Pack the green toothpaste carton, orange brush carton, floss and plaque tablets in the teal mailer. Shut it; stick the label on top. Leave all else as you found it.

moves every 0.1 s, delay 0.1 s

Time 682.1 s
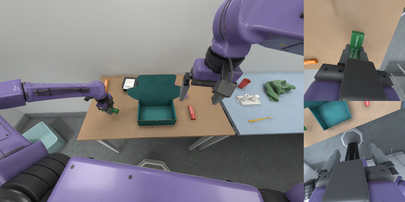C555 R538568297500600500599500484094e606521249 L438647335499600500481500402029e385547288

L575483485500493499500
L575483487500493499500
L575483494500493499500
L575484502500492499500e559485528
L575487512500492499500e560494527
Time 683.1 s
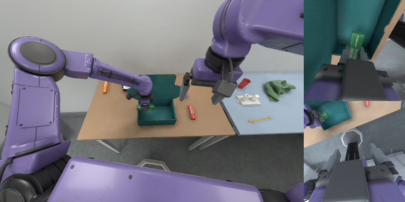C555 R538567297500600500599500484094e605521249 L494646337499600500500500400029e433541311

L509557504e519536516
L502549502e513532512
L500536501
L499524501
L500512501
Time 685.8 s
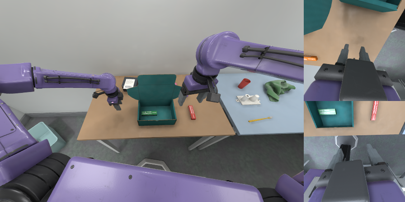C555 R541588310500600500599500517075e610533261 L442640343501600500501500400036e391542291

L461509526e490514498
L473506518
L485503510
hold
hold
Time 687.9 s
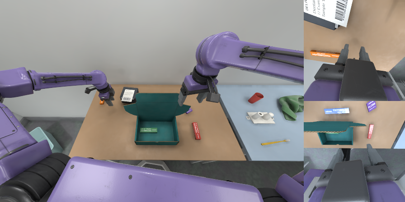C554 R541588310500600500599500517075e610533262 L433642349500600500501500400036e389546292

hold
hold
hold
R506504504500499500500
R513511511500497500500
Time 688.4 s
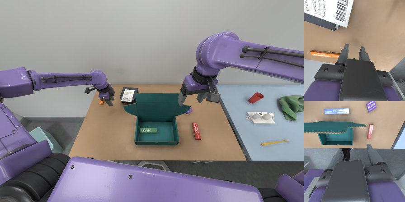C555 R541589310500600500599500517075e610533262 L433642349500600500501500400036e389546291

R524522522500494500500
R533531531500492500500
R537539538500490500500e512532510
R537543543500490500500e509533513
R533545547500489500500e504533517
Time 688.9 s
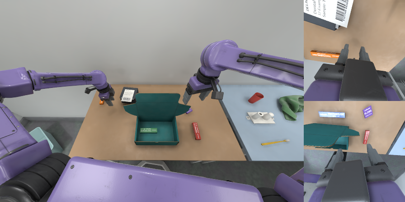C555 R552599321500600499596501527075e614543264 L433642349500600500501500400036e388546291

R531546549501489500500e499530519
R528549547501489500500e496530520
R527552544501490499500e495532519
R523558536501492499500e495533517
R520563529501494500500e495534515
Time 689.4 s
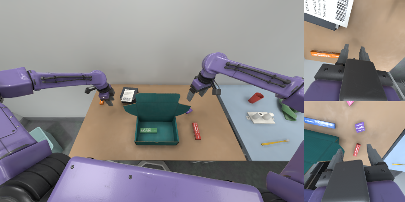C555 R565620339500600499591501541075e613556273 L433642349500600500501500400036e388546291

R513568519501496500500e495534513
R508570511e495534511
R503567504
R501561501501499500500
R499547500
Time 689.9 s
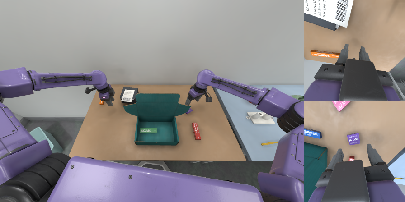C555 R570648346500600499589501545075e611570277 L433643349500600500501500400036e388546291

R499533500
R499518500
hold
hold
hold
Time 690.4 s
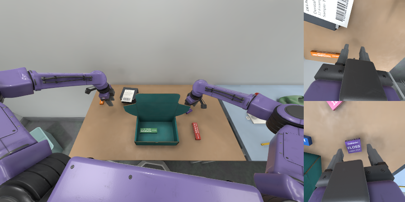C555 R570659346500600499589500546075e609574279 L433643349500600500501500400036e389546291

R500510499
R499520498500499500500e499513500
R499525498
R500523499
R500514500501499500500
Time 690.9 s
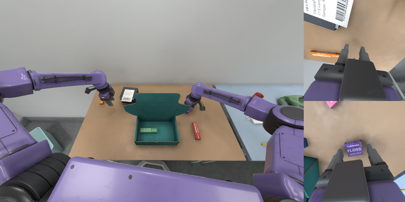C555 R569665345500600499589501546075e608577279 L433642349500600500501500400036e388546291

R500508499
hold
R500500499500500500473
R500500500
hold
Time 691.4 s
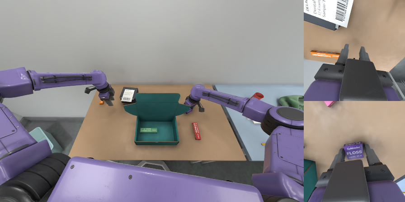C555 R570667345500600500588500547051e608578279 L433642349500600500501500400036e388546291

hold
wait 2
R500493500
R500485500
R500468500
R500454499e508479493
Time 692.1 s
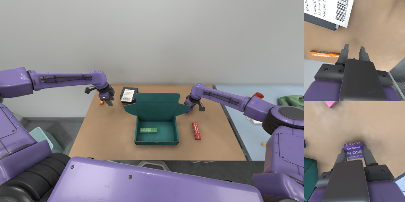C555 R569663345500600500588500547051e609575279 L433642349500600500501500400036e388546291

R501440498e510473491
R501434493500501500500e513471486
R502435480500503500500e517469480
R504442464499506500500e523471470
R505457448499509500500e529477460
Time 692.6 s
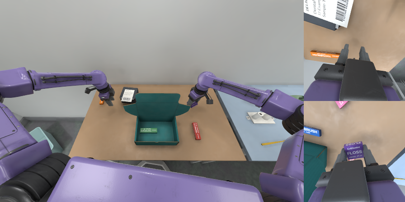C555 R570635338500600501590500543051e616563271 L433642349500600500501500400036e389546291

R505473436499512500500e530488456
R496488430499514500500
R484497431499515500500
R465504441499515500500
R449508454499515500500e492493511
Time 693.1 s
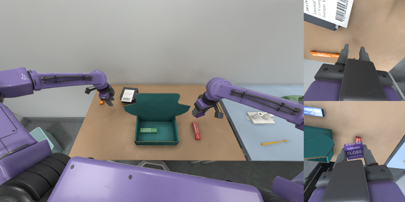C555 R565631314500600501596500526051e624560256 L433642349500600500501500400036e388546291

R437511468499515500500e478491533
R431513479499514500500e465490547
R428515488499513501500e454491554
R429519494499513501500e448495554
R435530499500512501500e447506550
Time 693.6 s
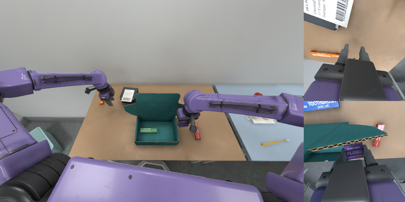C555 R538636305501600500600499506051e611555274 L433642349500600500501500400036e388546291

R445543503500510501500e451516543
R462554503e460528533
R478558503500503501500e474534522
R490554501e486532513
R497546500e490529508
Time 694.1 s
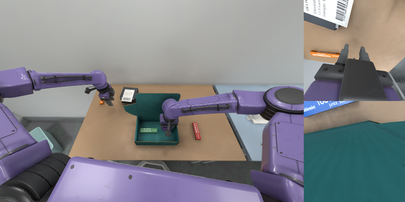C555 R523657307500600499600499497051e596565288 L433642349500600500501500400036e389546291

R499534499e496520504
R500523499e498514502
R500512500
R500505500500500500507
R500502500
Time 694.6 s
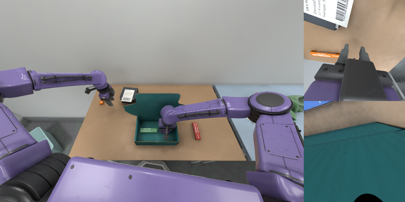C555 R522666307500600500600500497052e594571289 L433642349500600500501500400036e389546291

hold
hold
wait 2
R500491500 L498497506500505500500
R500479500 L495494513500511500503
R500460500e509476494 L491494526500522500500
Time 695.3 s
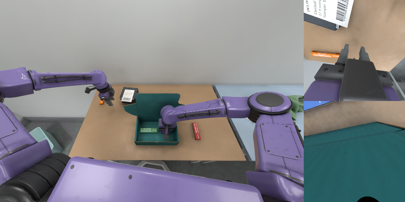C555 R522664307500600500600500497058e594570289 L432642351500600500496500400039e389546291

R501445500e511468491 L487496536500530500503
R506435499e517463485 L483504542500536500500
R514433497e523462479 L481511543500539500503
R531442494e534469469 L476516537501540500500
R547454492e545479459 L472518531501541500503
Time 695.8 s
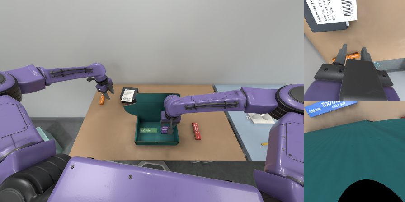C555 R529637306500600500600500497058e602555282 L425644368500600499444499417048e393553298

R561470495e552492451 L466519523501541500500
R568482501e551504448 L462519518501541500500
R571489512 L459520516501541500500
R570491521 L458521517501540500500
R567490530 L462522521501538500500
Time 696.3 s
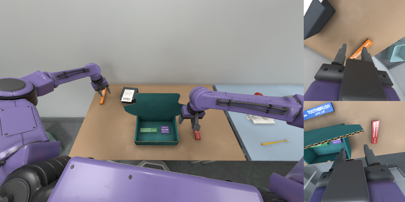C555 R553630308499600500600501497058e621555261 L410651376500600499409500458048e393563301

R564489535e517510474 L467521523501534500500
R558489543 L475517521500527500500
R548492550 L483512515500519500500
R522497556 L491506509501511500500
R493503558
